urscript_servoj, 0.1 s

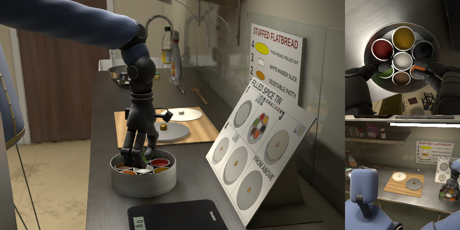R joints 129 39 -130 107 -70 24 -107, 745 -294 66, -2 -1 -100, -21 -98 1, 51, tips 0 -38 163, 15 35 161, -15 35 161. Torso joints 584. Base. Camera 983 -1384 560, -13 94 -30, 99 13 -1
servoj([2.2558, 0.6858, -2.2768, 1.8677, -1.2187, 0.4252, -1.8617])
rq_move(170)
set_thumb([0.000, -0.038, 0.163])
set_index([0.015, 0.035, 0.161])
set_middle([-0.015, 0.035, 0.161])
set_torso([0.584])
set_base([0.000, 0.000, 0.0000])

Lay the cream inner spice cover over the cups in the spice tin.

servoj([2.3039, 0.6655, -2.2619, 1.8568, -1.2500, 0.4750, -1.8276])
rq_move(168)
set_thumb([0.000, -0.037, 0.161])
set_index([0.015, 0.036, 0.163])
set_middle([-0.015, 0.037, 0.163])
set_torso([0.582])
set_base([0.000, 0.000, -0.0003])
